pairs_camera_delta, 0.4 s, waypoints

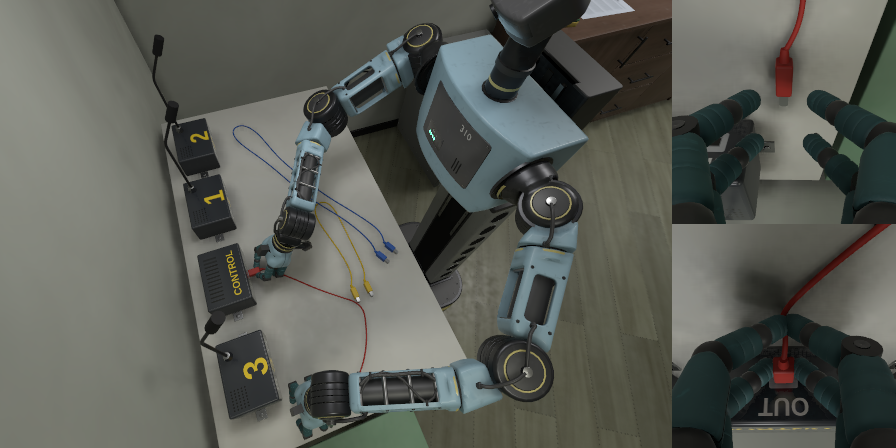R -194 123 916, -48 56 68, 36 83 -43, 0, tips 18 -3 130, 19 6 131, -19 12 130, -19 -13 130. L -69 405 745, -27 53 80, 36 83 -43, 31, tips 19 23 131, 19 -24 131, -19 -23 131, -19 23 131. Base. Camera 903, 3 -47 -88

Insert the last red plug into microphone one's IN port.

R: position x=-3 y=+1 z=+0 rotation rx=+0.0 ry=-0.1 rz=+0.0 thumb thumb_x=+0 thumb_y=+39 thumb_z=-37 index index_x=+0 index_y=-49 index_z=-64 middle middle_x=+0 middle_y=-51 middle_z=-59 ring ring_x=+0 ring_y=+50 ring_z=-57 | L: position x=-2 y=+1 z=+1 rotation rx=+0.1 ry=+0.1 rz=-0.1 grip=-1 thumb thumb_x=+0 thumb_y=+0 thumb_z=+0 index index_x=+0 index_y=+0 index_z=+0 middle middle_x=+0 middle_y=+0 middle_z=+0 ring ring_x=+0 ring_y=+0 ring_z=+0 | base forward=+0 left=+0 turn_left=+0.0
